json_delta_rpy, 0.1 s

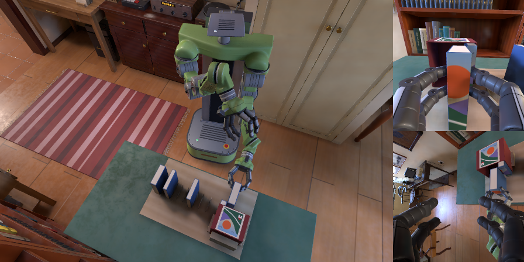R 602 183 433, 55 56 -63, -6 -72 -69, 64, tips 18 -40 147, 18 40 147, -18 40 147, -18 -40 147. L 702 212 119, 99 -15 -8, -15 -99 0, 27, tips 18 22 146, 18 -22 146, -18 -21 146, -18 22 146. Base. Camera 1097 122 1199, -51 -14 -85, -24 97 -1

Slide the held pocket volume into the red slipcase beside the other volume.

{"left": {"position": {"x": 5.7, "y": -0.9, "z": 0.4}, "grip": 0.10}}
